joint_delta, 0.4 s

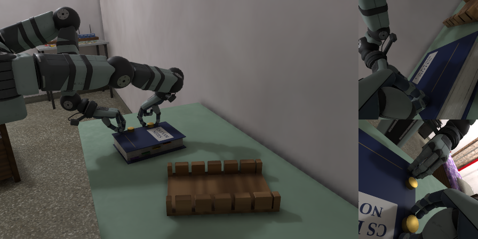R joints 87 0 25 26 -49 -90 -87, 531 -64 58, -1 0 -100, -77 63 1, 35, tips 12 15 104, 20 63 105, 5 62 105, -8 34 55. L joints 114 -12 41 125 38 66 5, 412 -52 54, 34 -19 -92, -79 47 -39, 0, tips 11 -41 102, 17 -44 106, 4 -42 103, -10 -42 102. Torso joints 673. Base. Camera 30 -984 488, 53 76 -37, 81 -58 -4

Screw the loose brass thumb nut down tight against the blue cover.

R502502493504490506505485t501508500i500491500m500491500r500500499 L492488480489469493487500t503494498i499511496m500503500r500499500 T499 B500500500
